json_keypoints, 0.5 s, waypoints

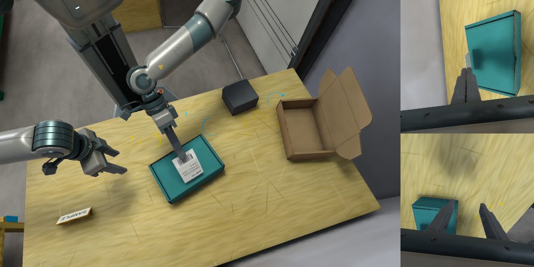R 516 -311 158, 5 17 -98, -97 26 0, 60. L 662 -151 188, 62 -16 -77, -74 20 -64, 0. Base. Camera 883 -245 836, -32 26 -91, 72 70 -5
{"right": {"points": [510.8, -330.6, 276.2, 554.8, -320.8, 158.1, 477.9, -300.3, 158.0]}, "left": {"points": [587.3, -131.6, 279.8, 654.5, -148.7, 181.3, 669.4, -152.7, 194.3]}, "base": [0.0, 0.0, 0.000]}

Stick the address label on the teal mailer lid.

{"right": {"points": [510.3, -330.6, 276.0, 555.1, -320.9, 158.2, 478.1, -300.6, 157.5]}, "left": {"points": [587.3, -130.9, 279.5, 654.6, -148.2, 181.2, 669.4, -152.1, 194.1]}, "base": [-0.3, -0.4, 0.000]}
